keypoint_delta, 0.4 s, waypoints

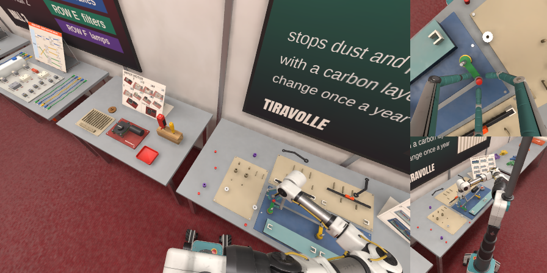R 408 1135 288, -6 100 -8, 7 8 99, 40, tips 0 -26 199, 23 13 199, -23 13 200. Base. Camera 1180, 0 83 55, 100 1 0

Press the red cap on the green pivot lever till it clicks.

R491477497501499496502500505t500500500i500500500m500500500 B500500500
